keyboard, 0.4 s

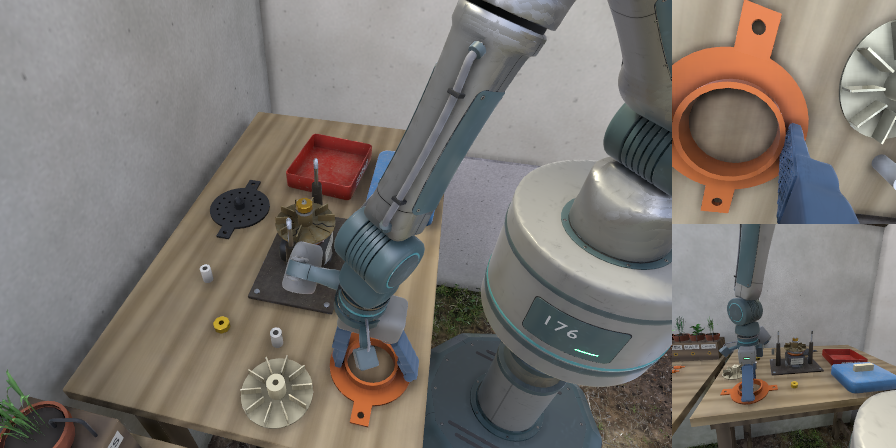R 14 604 343, -14 99 4, -96 -14 22, 90. Base. Camera 620, 0 69 72, 100 0 0

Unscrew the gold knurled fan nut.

> r22 s1
